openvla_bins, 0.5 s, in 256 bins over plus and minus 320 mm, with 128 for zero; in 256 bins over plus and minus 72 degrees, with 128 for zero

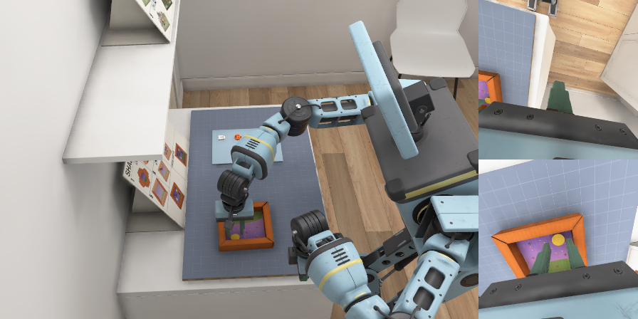R -13 220 1533, 2 72 70, -100 6 -4, 31. L 171 311 1318, 2 72 69, 4 69 -72, 0. Base. Camera 1279, -2 -72 -70

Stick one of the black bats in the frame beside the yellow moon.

129 94 154 128 129 128 71 128 128 128 128 128 128 0 128 128 128
